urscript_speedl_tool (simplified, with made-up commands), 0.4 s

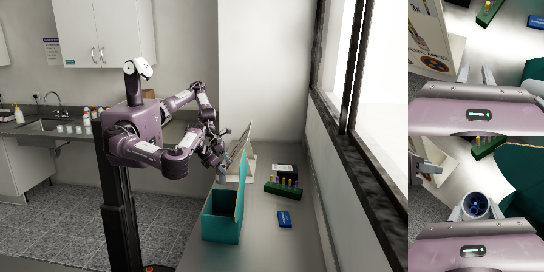R 65 641 1271, 53 80 29, 48 0 -88, 54. L 116 662 1432, 50 87 -2, -4 0 -100, 28. Base. Camera 837, -1 34 94, 100 3 0

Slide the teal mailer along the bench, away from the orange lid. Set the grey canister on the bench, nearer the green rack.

right: speedl(in_tool([-0.027, -0.123, 0.181, 0.04, 0.00, -0.06]), a=5)
right: rq_move(154)
left: speedl(in_tool([-0.021, -0.233, 0.004, 0.09, 0.07, -0.17]), a=5)
left: rq_move(190)
set_base([0.000, 0.000, 0.000])
